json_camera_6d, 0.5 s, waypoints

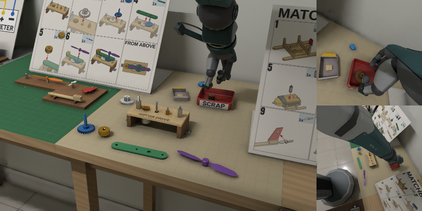R 144 -48 793, -16 86 48, 63 -29 72, 19, tips 17 23 107, 17 71 108, 6 44 74. Base. Camera 364, 2 -89 -46
{"arm": {"position": [0.144, -0.048, 0.793], "rotation": [-0.760, -0.417, 0.498, 0.630, -0.289, 0.721], "gripper": 0.019, "thumb": [0.017, 0.023, 0.107], "index": [0.017, 0.071, 0.108], "middle": [0.006, 0.044, 0.074]}, "base": [0.000, 0.000, 0.000]}

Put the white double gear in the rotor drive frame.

{"arm": {"position": [0.094, -0.076, 0.775], "rotation": [-0.835, -0.349, 0.426, 0.536, -0.340, 0.773], "gripper": 0.031, "thumb": [0.016, 0.015, 0.107], "index": [0.016, 0.078, 0.108], "middle": [0.006, 0.044, 0.074]}, "base": [0.000, 0.000, 0.000]}
